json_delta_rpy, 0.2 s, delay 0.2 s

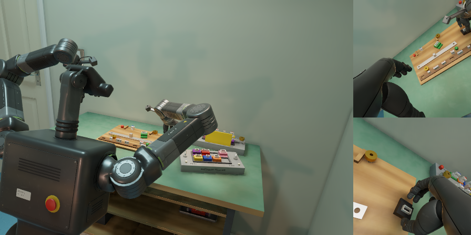R 656 -166 58, 0 1 -100, 98 -22 0, 40, tips 15 19 124, 24 74 125, 6 75 125, -10 40 66, -22 39 59. L 386 125 302, 0 0 -100, -100 0 0, 96, tips 15 12 123, 21 -106 124, 4 -106 125, -13 -107 122, -28 -104 102. Base. Camera -458 -499 598, 91 25 -34, 29 -95 9

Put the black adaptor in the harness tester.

{"right": {"position": {"x": 0.3, "y": -0.5, "z": 0.0}}}
